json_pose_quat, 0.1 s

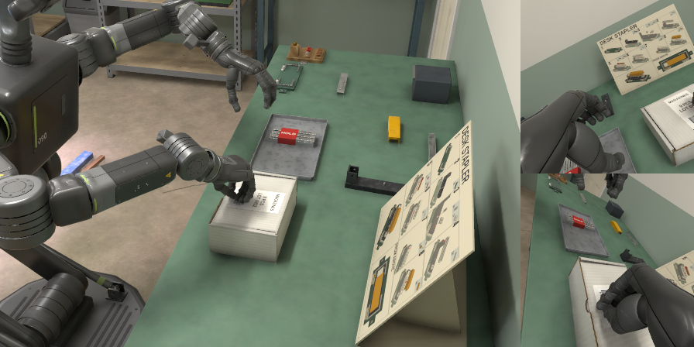R 562 -49 88, 1 22 -98, 56 81 18, 0, tips 11 46 119, 22 45 124, 2 51 125, -13 51 122, -27 53 110. L 551 159 201, 25 -26 -93, -97 -1 -26, 60, tips 15 -9 124, 21 -85 126, 4 -85 125, -12 -85 122, -27 -87 109. Base. Camera 875 -1056 845, -20 81 -56, 97 25 1
{"right": {"position": [0.562, -0.049, 0.088], "rotation": [0.026, -0.292, -0.950, -0.105], "gripper": 0.000, "thumb": [0.011, 0.046, 0.119], "index": [0.022, 0.045, 0.124], "middle": [0.002, 0.051, 0.125], "ring": [-0.013, 0.051, 0.122], "little": [-0.027, 0.053, 0.110]}, "left": {"position": [0.551, 0.159, 0.201], "rotation": [0.001, 0.686, -0.704, 0.184], "gripper": 0.060, "thumb": [0.015, -0.009, 0.124], "index": [0.021, -0.085, 0.126], "middle": [0.004, -0.085, 0.125], "ring": [-0.012, -0.085, 0.122], "little": [-0.027, -0.087, 0.109]}, "base": [0.000, 0.000, 0.000]}

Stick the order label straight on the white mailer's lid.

{"right": {"position": [0.561, -0.053, 0.092], "rotation": [0.033, -0.301, -0.947, -0.104], "thumb": [0.012, 0.041, 0.120], "index": [0.022, 0.050, 0.126], "middle": [0.003, 0.052, 0.126], "ring": [-0.013, 0.053, 0.122], "little": [-0.028, 0.055, 0.110]}}
